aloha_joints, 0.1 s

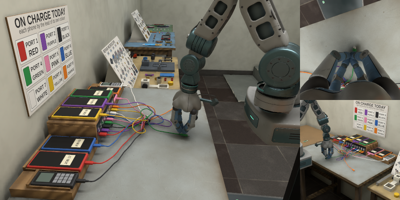R joints -61 85 24 137 -1 14 -55, 402 34 29, 7 -2 -100, 85 53 5, 2, tips 0 -10 159, 11 0 158, 0 11 159, -11 0 159. Torso joints 595. Base. Camera 433 862 530, 11 -90 -42, -99 -12 0
[-1.063, 1.476, 0.427, 2.396, -0.011, 0.248, -0.967, 0.01, 0.000, -0.010, 0.159, 0.011, 0.000, 0.158, 0.000, 0.011, 0.159, -0.011, 0.000, 0.159, 0.595, 0.000, 0.000, 0.000]

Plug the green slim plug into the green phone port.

[-1.080, 1.457, 0.428, 2.394, -0.006, 0.248, -0.910, 0.00, 0.000, -0.004, 0.156, 0.004, 0.000, 0.155, 0.000, 0.003, 0.155, -0.002, 0.000, 0.155, 0.595, 0.000, 0.000, 0.000]
